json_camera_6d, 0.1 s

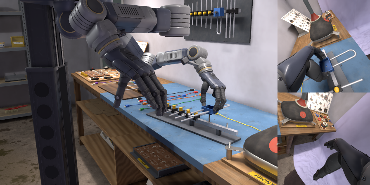R 0 31 646, 3 97 25, 91 8 -41, 96, tips 15 -12 123, 21 106 124, 4 106 125, -13 107 122, -28 104 102. L 285 55 1105, -11 99 11, -61 -15 78, 45, tips 14 -17 124, 24 -76 126, 6 -77 126, -10 -43 56, -22 -41 51. Base. Camera 452, -4 -97 -24
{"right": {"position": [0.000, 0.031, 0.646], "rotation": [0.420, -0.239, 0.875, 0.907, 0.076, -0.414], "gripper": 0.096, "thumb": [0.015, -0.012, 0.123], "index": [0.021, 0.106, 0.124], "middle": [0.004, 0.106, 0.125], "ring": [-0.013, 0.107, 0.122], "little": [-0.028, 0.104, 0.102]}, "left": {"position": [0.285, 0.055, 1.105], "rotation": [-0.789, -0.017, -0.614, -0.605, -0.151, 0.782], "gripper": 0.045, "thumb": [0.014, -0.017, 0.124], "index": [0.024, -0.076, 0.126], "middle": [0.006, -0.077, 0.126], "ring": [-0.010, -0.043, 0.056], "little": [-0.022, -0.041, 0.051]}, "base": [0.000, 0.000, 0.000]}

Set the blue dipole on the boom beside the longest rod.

{"right": {"position": [0.000, 0.031, 0.646], "rotation": [0.420, -0.238, 0.875, 0.907, 0.076, -0.415], "gripper": 0.096, "thumb": [0.015, -0.012, 0.123], "index": [0.021, 0.106, 0.124], "middle": [0.004, 0.106, 0.125], "ring": [-0.013, 0.107, 0.122], "little": [-0.028, 0.104, 0.102]}, "left": {"position": [0.285, 0.061, 1.107], "rotation": [-0.782, -0.015, -0.623, -0.613, -0.162, 0.774], "gripper": 0.030, "thumb": [0.015, -0.034, 0.121], "index": [0.023, -0.067, 0.124], "middle": [0.006, -0.068, 0.124], "ring": [-0.010, -0.043, 0.056], "little": [-0.021, -0.041, 0.052]}, "base": [0.000, 0.000, 0.000]}
